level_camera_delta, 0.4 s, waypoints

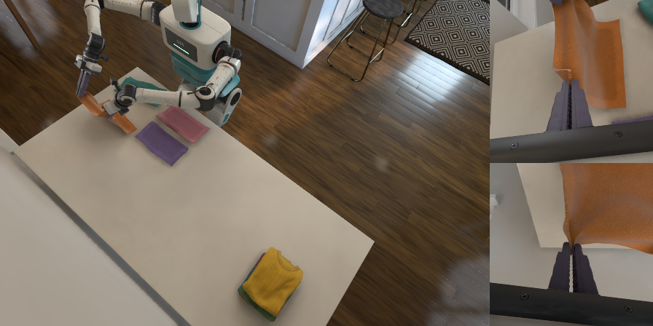R -691 1160 965, -37 69 -63, 78 -14 -61, 6. L -531 1158 848, -58 80 17, 59 27 76, 3. Base. Camera 2128, 8 88 47, 100 -9 0

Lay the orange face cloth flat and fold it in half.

R463592451515498497499 L457593446488498502498 B500500500
